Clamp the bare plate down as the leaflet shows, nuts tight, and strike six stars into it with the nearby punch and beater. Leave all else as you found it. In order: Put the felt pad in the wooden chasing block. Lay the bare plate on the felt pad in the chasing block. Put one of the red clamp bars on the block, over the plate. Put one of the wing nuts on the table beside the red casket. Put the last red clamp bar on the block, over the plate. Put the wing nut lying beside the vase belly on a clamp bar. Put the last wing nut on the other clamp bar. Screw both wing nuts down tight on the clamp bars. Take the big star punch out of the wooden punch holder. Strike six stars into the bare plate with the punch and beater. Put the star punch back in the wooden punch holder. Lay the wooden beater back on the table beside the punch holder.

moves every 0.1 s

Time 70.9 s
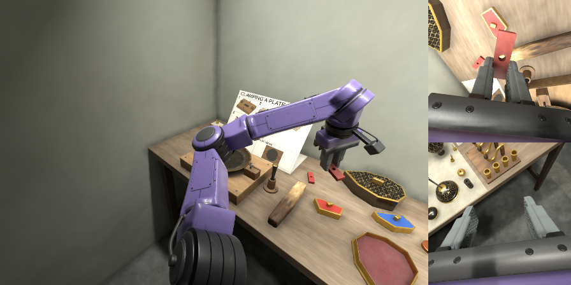C532 R631565179567571522531500405070e543563105 L584592362519597515404521482021e500573360 E583531

B535503586
B534503584
B533503582
B531503579
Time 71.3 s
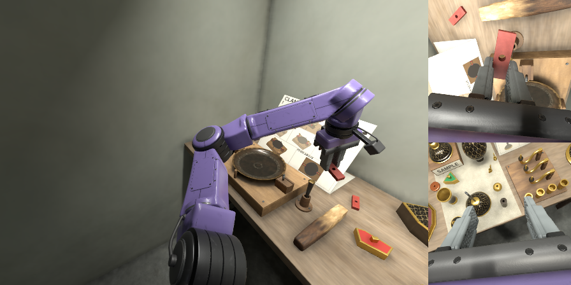C532 R631565179567571522531500405070e543563105 L584592362519597515404521482021e500573360 E583531

B530503574
B528503569
L500499499 B527502564
B525502558
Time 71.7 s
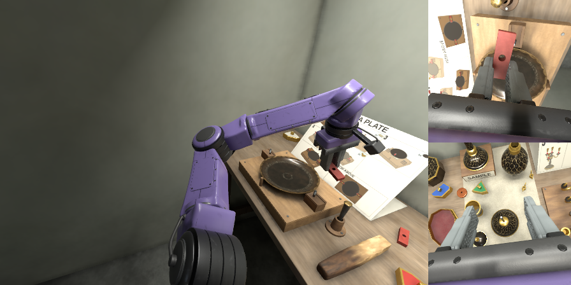C532 R631565179567571522531500405070e545563105 L584592362519597515404521482021e499573360 E583531

R499499499 B522502553
B520502549
R498499499 B517502543
B515501537
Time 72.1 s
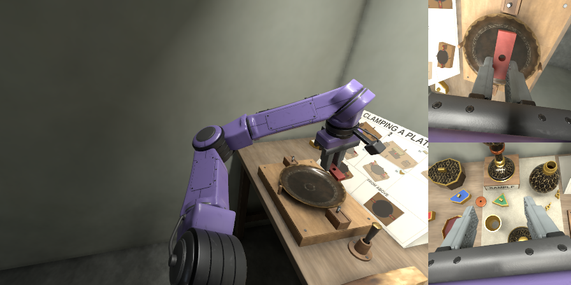C532 R631565179567571522531500405070e546563106 L585592361519597515404521482021e499572360 E583531

R499500498 L500499499 B512501529
B510501524
L501499499 B507501518
L501499499 B504501511
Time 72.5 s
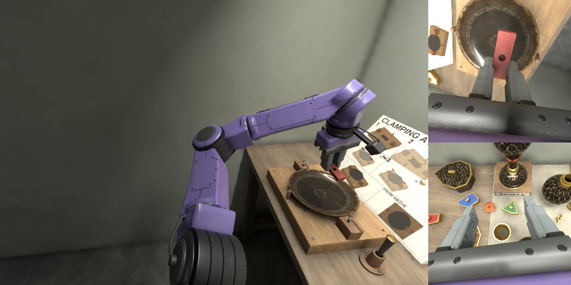C532 R631565179567571522531500405070e547563106 L585592361519597515404521482021e498572360 E583531

R499500499
hold
hold
hold
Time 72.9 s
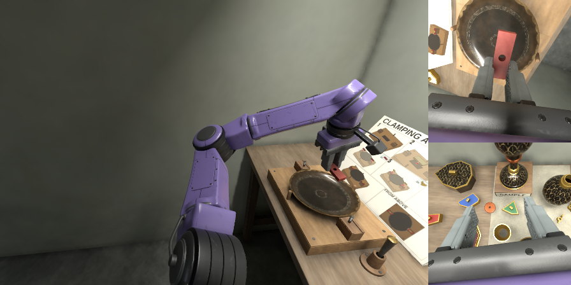C532 R631565178567571522531500405070e548563107 L585592361519597516404521482021e498572360 E583531

hold
hold
hold
hold
hold
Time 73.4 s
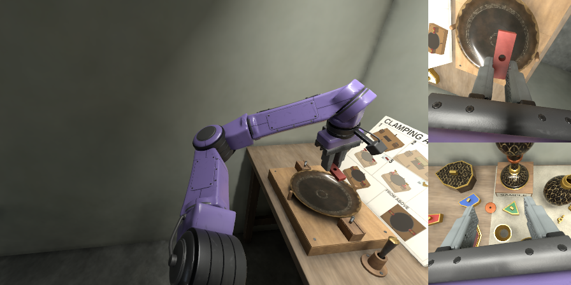C532 R631565178567571522531500405070e548563106 L585592361519597515404521482021e498572360 E583531

B500500500
E491502
E469506
E438511
E404517
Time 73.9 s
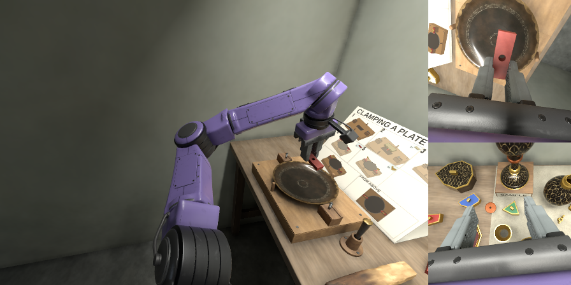C533 R636565197564571531544500410070e564563114 L566591372516597518407521469021e480571359 E575533

E374522
E351526
E338529
E335530
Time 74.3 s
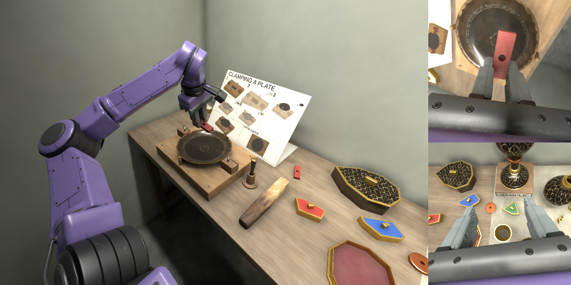C539 R630562280536571561587500450070e616560171 L473589386504597524441521422021e409569327 E541539

E343528
E361525
E388520
E422514
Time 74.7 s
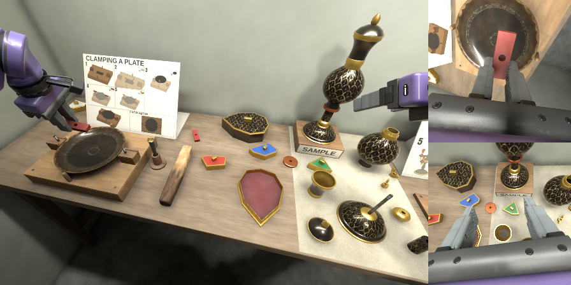C545 R581560342498571571600500504070e628558243 L393586349490597522491521403021e370567265 E509545

hold
hold
hold
hold
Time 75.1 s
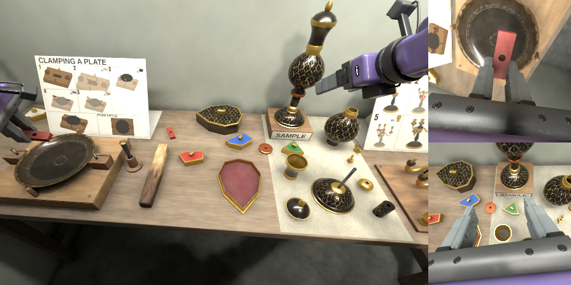C546 R569560351490571570599500514070e626558257 L381586337488597521502521402021e367566251 E503546

hold
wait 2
R511511502500501500496 L509509503497501498500
R523522504499503500490 L519520507495502495500
R536535507499505500500 L531533511491504493500
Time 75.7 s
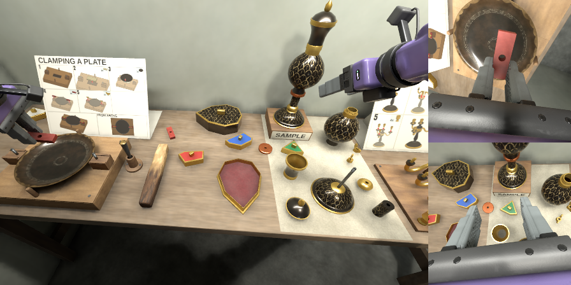C546 R573563352491571570599499513060e627559256 L384589338491598518501518402021e368565252 E503546

R545543509499506500494 L538540515490505491500
R549547510499507500500 L542544516488506490500
R550548510499507500494 L542544515489506489500
R550549510499507500500 L537539513490505490500
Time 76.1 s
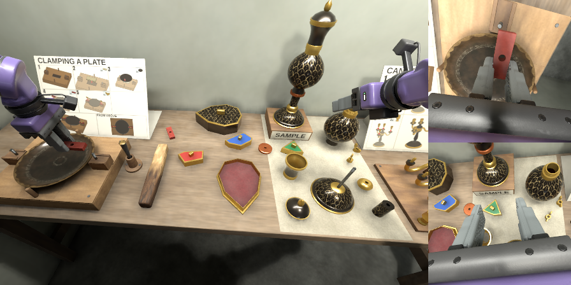C546 R587578355496572570600500506048e630566249 L396603343501600505496506400021e370561259 E503546

R550549510499507500494 L529531510492504492500
R550549509499507500500 L519520507
R551549509499507500494
R550548509499507500500
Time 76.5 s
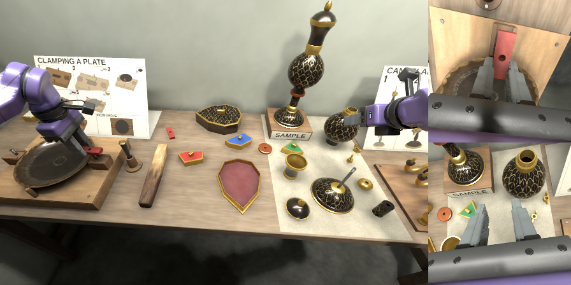C546 R603593358501572569600500498036e632571244 L402610345507600500494500400021e373560265 E503546

R550548509499507500495 L501500500500500499500
R550548509499507500500
R550549509499507500494
R550549509499507500500
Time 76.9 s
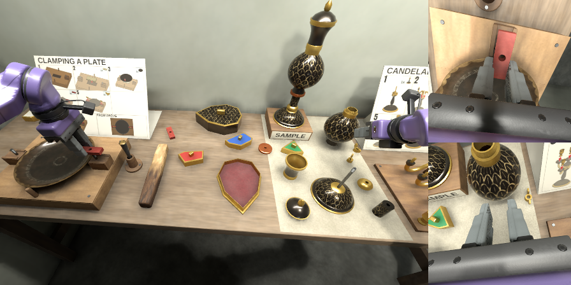C546 R619608361506573568600500491025e632574242 L402610345507600500494500400021e373560265 E503546

R549547509499507500497
R543541508499506500500
R535533506499505500500
R522521504
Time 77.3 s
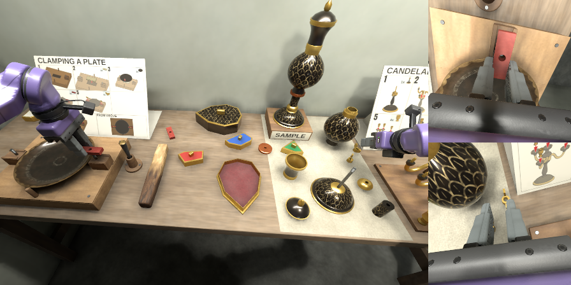C546 R632621363510574566599500485022e632575243 L402610345507600500494500400021e372560265 E503546

hold
hold
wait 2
L500500500
L499502500500500501500
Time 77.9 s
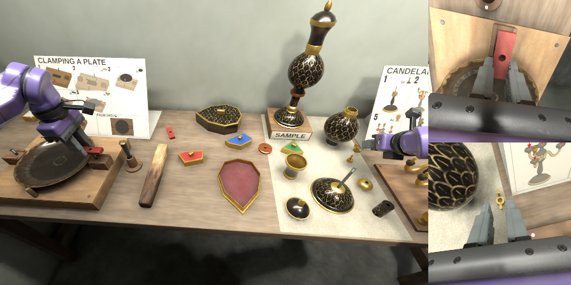C546 R634623364511574566599500484022e632575244 L402610345507600500494500400021e373560265 E503546

L499505499
L499507499
L500507499
L500507500
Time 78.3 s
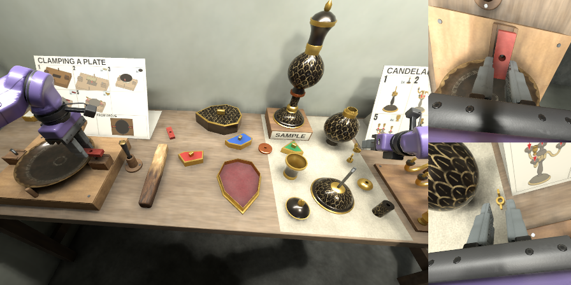C546 R634623364511574566599500484022e632575244 L402612345506600500494500400021e372560265 E503546

L500507500
L500508500
L500508500
L500507500
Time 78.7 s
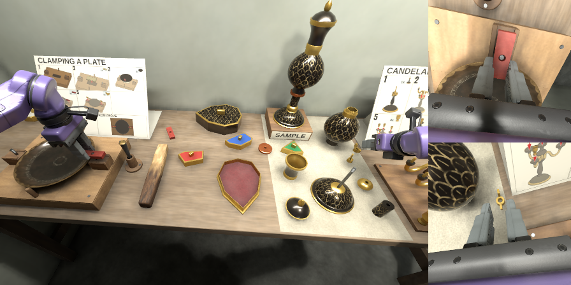C546 R634623364511574566599500484022e632575244 L402614345506600500494500400021e372561265 E503546

L500507500
L500507499
L500508499
L500508499
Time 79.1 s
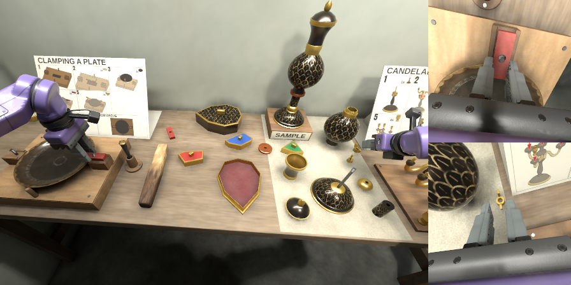C546 R634623364511574566599500484022e632575244 L402617345506600500494500400021e372562265 E503546

L500507500
hold
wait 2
L500500500
hold
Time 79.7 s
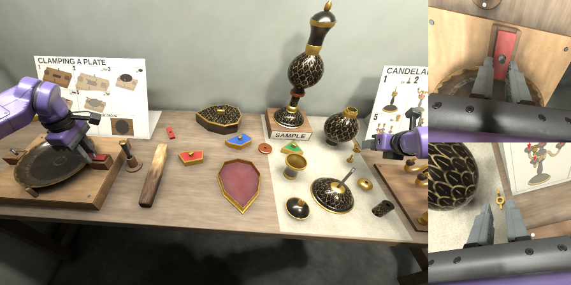C546 R634623364511574566599500484022e632575244 L402618345507600499494500400021e372562265 E503546

hold
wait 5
R500509504500499500500 L500500500500500500514
R500519509500498500500
R501527512
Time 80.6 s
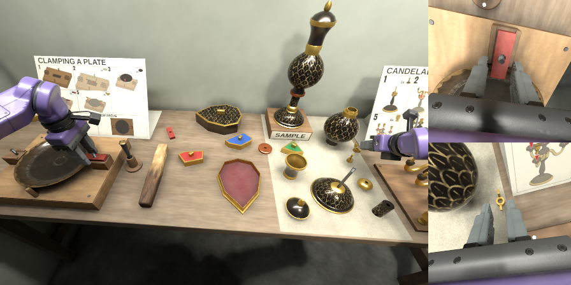C546 R634626365510574566599500485022e632576245 L402618345506600499494500400035e372562265 E503546

R501529511
R501528509
R501525507
R500517505
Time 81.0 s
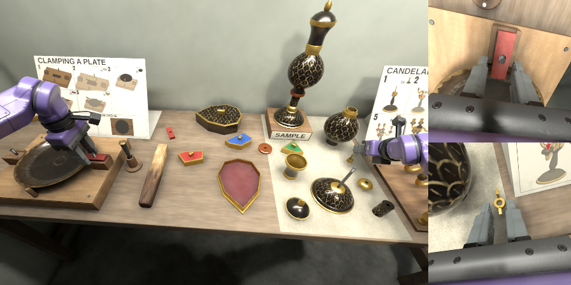C546 R634635368509574566599500486022e631576249 L402618345506600499494500400035e372562265 E503546

hold
hold
R500501500
hold
hold
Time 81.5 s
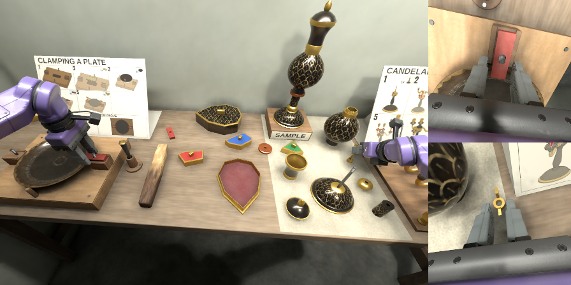C546 R634636369509574566599500486022e630577251 L402618345506600499494500400035e372562265 E503546

R500500500500500499478
hold
hold
hold
hold
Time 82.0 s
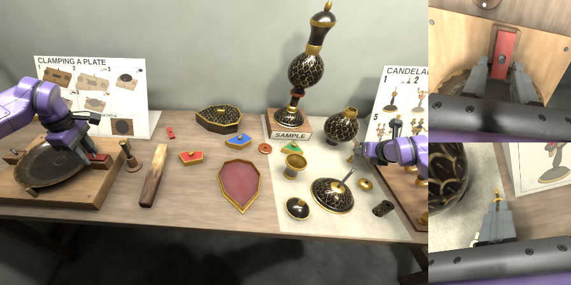C546 R634636369510574566599499486003e630577251 L402618345506600499494500400035e372562265 E503546

hold
R499484495 L501486501501498500500
R499466491500499500500 L504472503502495499500
R499446490 L508462507505489497500
R499435491500498501500 L512461509507483496500
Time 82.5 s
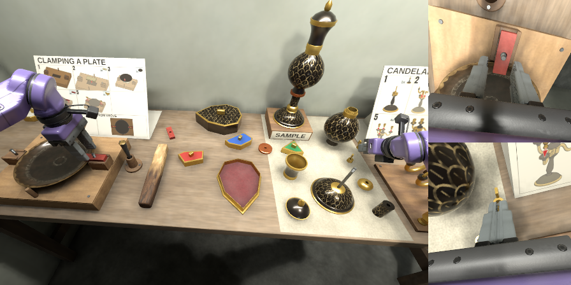C546 R634629367510574566599499486003e631576247 L403612346507600502498502400035e372561265 E503546

R499429495500497501500 L515465513508479494500
R497427498500496500500 L518470517508477494500
R490429497500495500500 L522476520508476493500
R479435495500495500500 L525482523509476494500
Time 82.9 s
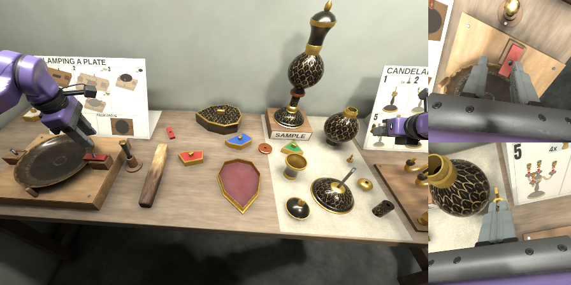C546 R633606366507574567599500490003e631572245 L408601350512599513522510403035e373559265 E503546

R461453490500495500500 L528489525509476494500
R445471486500495500500 L530494527509477494500
R433487483500496500500 L531498528509477493500
R429495482500496500500 L532499528509477493500
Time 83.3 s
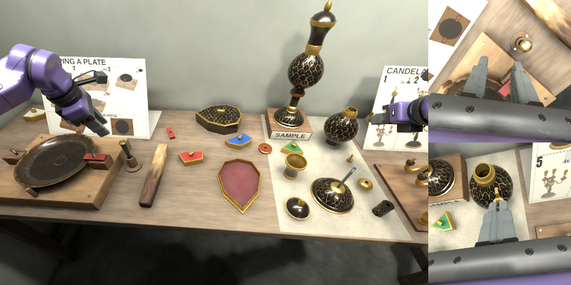C546 R619594362504574567600500495003e632570244 L417599359513596525547516413035e375557269 E503546

R427499481499496500500 L532499528509476493500
R426500481499495500500 L532499528509476493500
R426500481500495501500 L532499528509476494500
R426501481500495501500e497496513 L531499529509477494500
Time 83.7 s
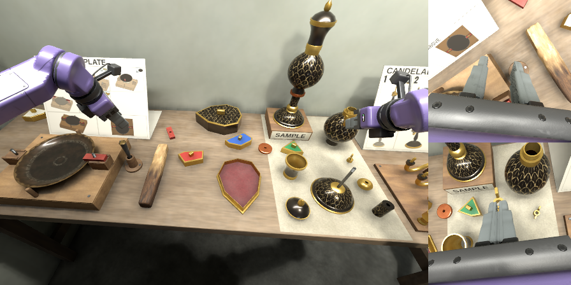C546 R596594356501574567600499499003e631569245 L427598367512592537569519430035e379556275 E503546

R427500481500496501500 L531499529509477494500
R427500481499496500500 L530500528509476493500
R427500481500496500500 L529502527510476493500
R427500481500496500500 L527504526510476493500
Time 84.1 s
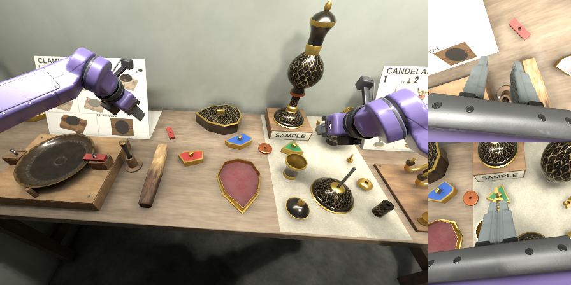C546 R573594350498574567600500504003e629566252 L437598376506588548585520452035e385554281 E503546

R427500481500496500500 L525508524509476494500
R427500481500495500500 L523512522509476494504
R427500481500495500500 L521518520509476494500
R427500481500495501500e470481542 L519522518509477494505
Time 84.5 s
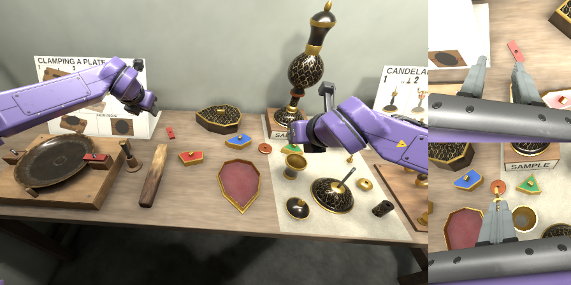C546 R550594344495574567600499508003e623560263 L444602384498582557596518478039e391554288 E503546

R427499481500496501500e465481544 L516527516509477494500e519511520
R427499481500496500500e460481544 L514530515509477493500
R427499480500496500500 L512533514509476493500
R427500480500495500500 L512535513509476493505
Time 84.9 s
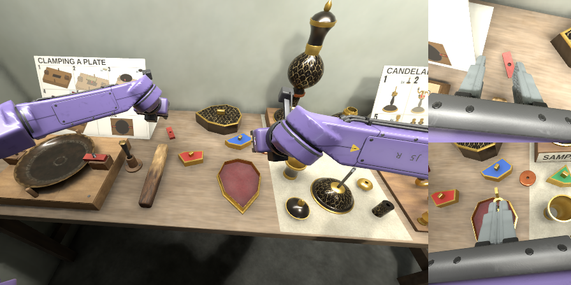C546 R527594339492574566599499512003e611554277 L449611389488577563599512504042e397557294 E503546

R427499481500495501500 L511535512509476494500
R427500481500495501500 L511534511509477494500
R427500481500496501500 L510530509508480495500
R428503481500495500500 L508525507507483496500
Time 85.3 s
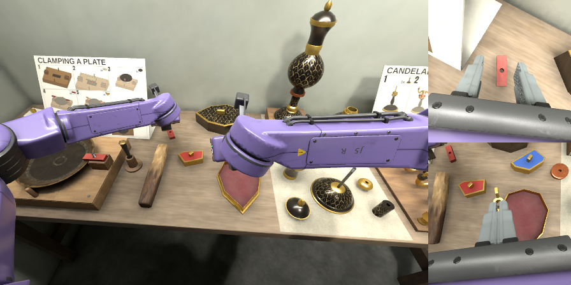C546 R504593333489574566599500517003e593548288 L453621392477572565595504529047e406562300 E503546

R436517482500495500500 L505516505505489497500
R447534485500495500500
R466552490500495501500
R482564495500495501500
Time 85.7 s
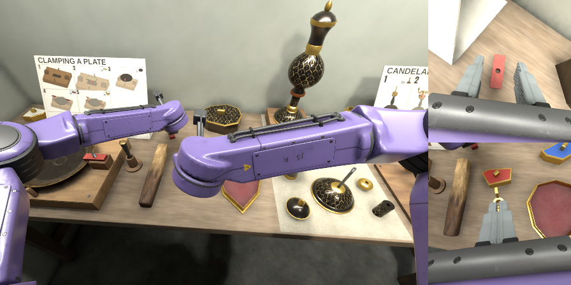C546 R486601328486574565598499522003e577549296 L454625394473570566592500539047e410564303 E503546

R493571498500495501500
R498573499500495500500
R500565499500496500500
R500553499500497500500
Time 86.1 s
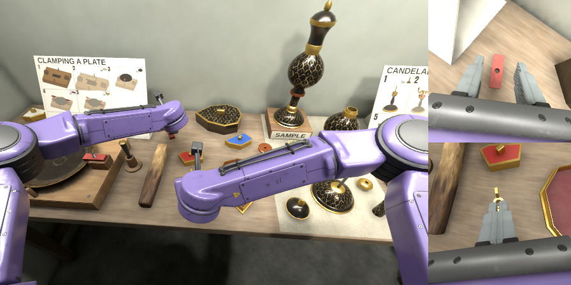C546 R483623327482574565596500527003e573559300 L454625394473570566592500539047e409564303 E503546

R500534499
hold
hold
hold
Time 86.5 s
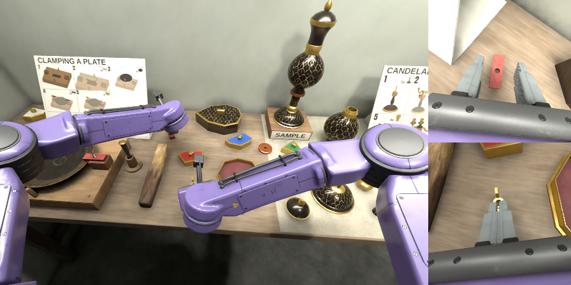C546 R483632327481574564596500528003e573564301 L454625394473570566592500539047e409564303 E503546

hold
R500506501 L499511503499500500500
R500512502501500499500 L498522507
R500515502 L497531509499499500500
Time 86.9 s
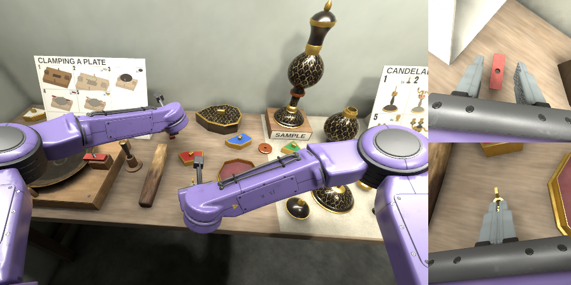C546 R483634328482574564596500528003e572565301 L454629395473571565592500539047e410565303 E503546

R500513501 L497531510
L497522507
hold
hold
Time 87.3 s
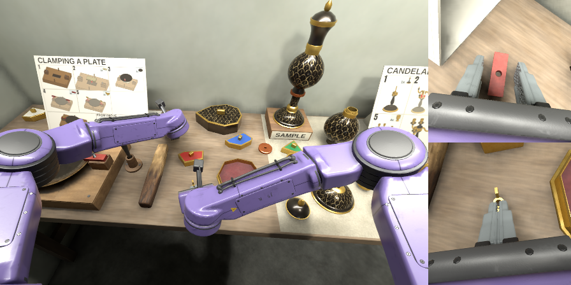C546 R483636328482574565596499528003e571566302 L453636397472571565592500539047e412570305 E503546

L500501500
hold
hold
R500501500499500500523 L500499500500500500460
L500499500500500500460
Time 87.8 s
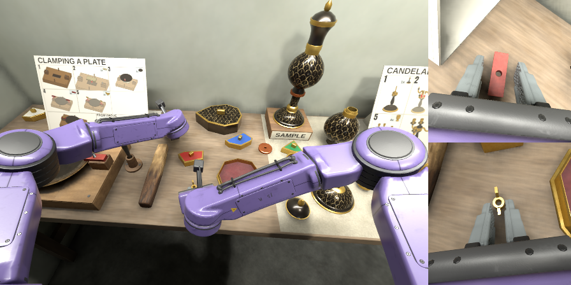C546 R483636328482574565596499528026e571566302 L453636397472571565592500539047e412570305 E503546

L500499500500500500460
L500500500
hold
hold
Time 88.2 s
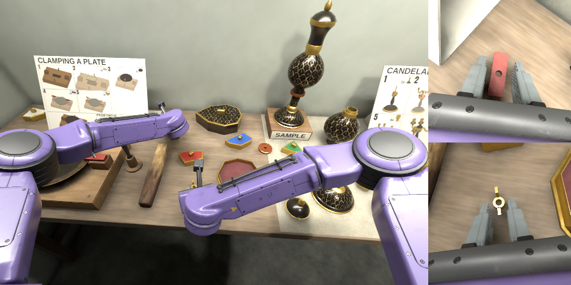C546 R483637328482574564596499528026e572566302 L453636397472571565592500539024e412570305 E503546

L500500500500500500461
hold
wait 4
R502486497 L499485500
R505470494500499500500 L498469499500499500500
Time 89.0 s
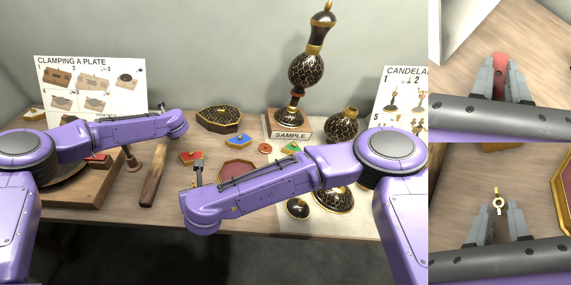C546 R484635327482574564596499528026e572566301 L453635397472571565592500539021e412570304 E503546

R511452494500497500500 L491450496500495500500
R518442496501495500500 L483441492500491500500
R525438501501494500500 L475437489500488500500
R530438505501493500500 L469438487500486500500
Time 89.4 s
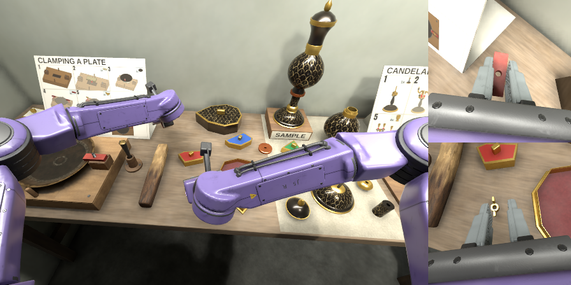C546 R489618327478574564594499533026e580558298 L448617395467571562588500547021e409561302 E503546

R537443508500492500500 L462442484500484500500
R544449510500491500500 L454449481500482500500
R552461512500491501500 L446460477500482500500
R559472514501491501500 L440471475500482500500
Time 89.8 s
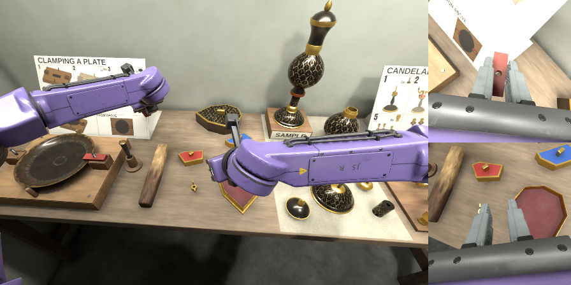C546 R503602330472574562591500542026e599554288 L433601389456571555578499562021e404552296 E503546

R563484515501492501500 L435484473499483501500
R566492516501492500500 L432492473499483501500
R567497515500492500500 L431498472499483501500
R568500516500492500500 L431500472500483500500
